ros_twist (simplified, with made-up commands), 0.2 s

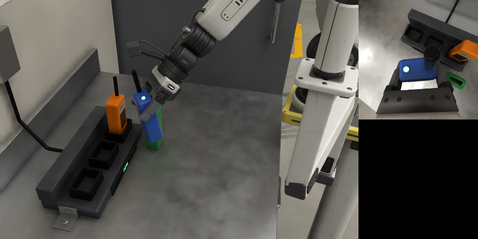R 458 311 202, 47 52 -72, 72 -70 -4, 54. Camera 111 872 674, 33 -72 -61, -91 -42 0

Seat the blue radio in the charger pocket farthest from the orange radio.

twist: {linear: {x: 0.107, y: 0.147, z: -0.004}, angular: {x: -0.03, y: -0.08, z: -0.67}}
gripper: {position: 0.044}
